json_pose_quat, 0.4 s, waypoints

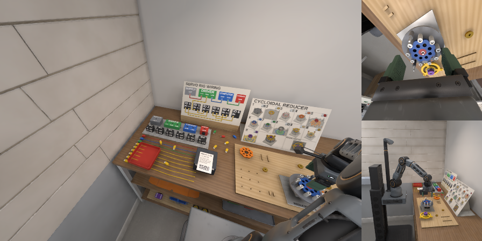R 419 -275 159, 0 0 -100, 95 -30 0, 83. Base. Head 18 42. Camera 19 193 697, 71 23 -67, 31 -95 0
{"arm": {"position": [0.419, -0.275, 0.159], "rotation": [0.000, 0.805, 0.593, -0.001], "gripper": 0.083}, "base": [0.000, 0.000, 0.000], "head": [0.313, 0.733]}

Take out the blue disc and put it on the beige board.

{"arm": {"position": [0.421, -0.264, 0.098], "rotation": [-0.002, 0.811, 0.585, 0.001]}}
